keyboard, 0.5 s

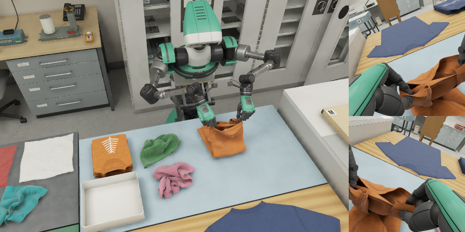R 199 1094 1011, 34 94 2, 27 -8 -96, 0, tips 17 42 123, 16 57 125, 6 45 63, -10 43 56, -22 42 51. L 331 1097 1045, -28 95 -16, -28 8 96, 0, tips 12 -40 122, 17 -54 124, 7 -45 62, -10 -43 56, -22 -41 51. Base. Camera 2077, 0 71 70, 100 1 0

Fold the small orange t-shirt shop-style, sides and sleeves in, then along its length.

B -17 -1 0.0
